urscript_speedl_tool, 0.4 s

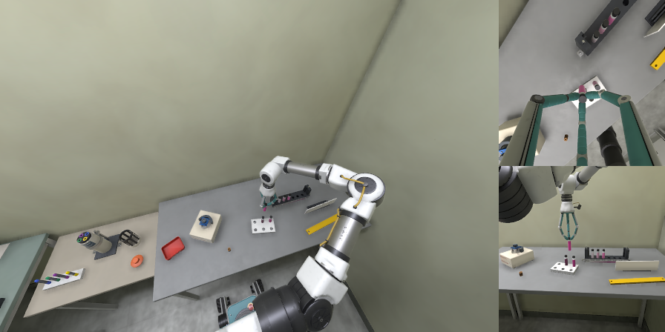R 91 878 476, 0 100 0, 48 1 -88, 11, tips 0 -11 199, 12 7 199, -9 6 199. Base. Camera 1062, 0 75 66, 100 0 0

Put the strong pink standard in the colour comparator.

speedl(in_tool([0.231, -0.017, -0.002, 0.00, 0.00, 0.00]), a=5)
rq_move(255)
set_thumb([0.000, 0.000, 0.000])
set_index([0.000, 0.000, 0.000])
set_middle([0.000, 0.000, 0.000])
set_base([0.000, 0.000, 0.000])
